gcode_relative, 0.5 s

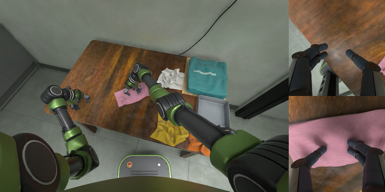R 609 83 17, 1 -2 -100, 39 -92 2, 49, tips 0 -33 145, 12 33 147, -12 33 146. L 478 403 92, 8 9 -99, 60 -80 -2, 44, tips 0 31 146, 12 -30 147, -12 -30 147. Base. Head 0 60. Camera 100 2 859, 50 0 -87, 0 -100 0

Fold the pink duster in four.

T1 G91 G1 X-2.0 Y5.3 Z-0.5 A0.0 B0.0 C0.0 S38.1
T1 M100 (thumb) 0.0 6.0 -0.3
T1 M100 (index) 0.0 -7.2 0.0
T1 M100 (middle) 0.0 -5.3 0.0
T2 G91 G1 X0.0 Y0.0 Z0.0 A0.0 B0.0 C0.0 S43.8
